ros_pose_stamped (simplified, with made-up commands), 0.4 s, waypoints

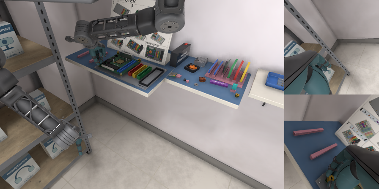R 391 83 911, -1 1 -100, 100 -6 -1, 6, tips 10 36 123, 23 55 124, 6 59 125, -10 40 63. L 74 112 632, -1 0 -100, -88 -48 1, 96, tips 15 12 123, 21 -106 124, 4 -106 125, -13 -107 122. Camera -371 -267 1364, 76 11 -64, 15 -99 0
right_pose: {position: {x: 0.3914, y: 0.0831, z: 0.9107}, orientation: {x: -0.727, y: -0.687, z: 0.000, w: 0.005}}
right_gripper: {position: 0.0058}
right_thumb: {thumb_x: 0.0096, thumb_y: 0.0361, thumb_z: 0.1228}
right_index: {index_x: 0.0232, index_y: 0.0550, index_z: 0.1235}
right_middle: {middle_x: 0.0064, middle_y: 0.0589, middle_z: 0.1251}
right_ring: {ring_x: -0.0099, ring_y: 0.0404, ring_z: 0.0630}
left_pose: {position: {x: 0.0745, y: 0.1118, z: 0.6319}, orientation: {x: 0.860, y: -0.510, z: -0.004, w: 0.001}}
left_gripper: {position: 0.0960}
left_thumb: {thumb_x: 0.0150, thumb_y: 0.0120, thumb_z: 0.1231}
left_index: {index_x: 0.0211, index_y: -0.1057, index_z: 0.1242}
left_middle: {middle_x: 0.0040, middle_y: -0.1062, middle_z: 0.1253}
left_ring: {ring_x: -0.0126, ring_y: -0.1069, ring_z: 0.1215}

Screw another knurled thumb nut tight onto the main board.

right_pose: {position: {x: 0.3904, y: 0.0792, z: 0.9121}, orientation: {x: -0.918, y: -0.397, z: 0.001, w: 0.001}}
right_gripper: {position: 0.0000}
right_thumb: {thumb_x: 0.0198, thumb_y: 0.0599, thumb_z: 0.1129}
right_index: {index_x: 0.0221, index_y: 0.0477, index_z: 0.1213}
right_middle: {middle_x: 0.0053, middle_y: 0.0422, middle_z: 0.1164}
right_ring: {ring_x: -0.0099, ring_y: 0.0404, ring_z: 0.0584}
left_pose: {position: {x: 0.0749, y: 0.1114, z: 0.6319}, orientation: {x: 0.860, y: -0.510, z: -0.004, w: 0.001}}
